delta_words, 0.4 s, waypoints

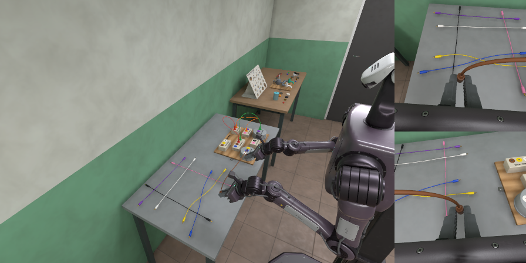R 265 855 993, -61 68 40, 54 0 84, 11. L 87 854 717, -61 69 40, 55 1 83, 11. Base. Camera 1095, -2 56 83, 100 4 0

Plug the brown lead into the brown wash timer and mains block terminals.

R near 2 close 5 L near 2 close 4 B518477496
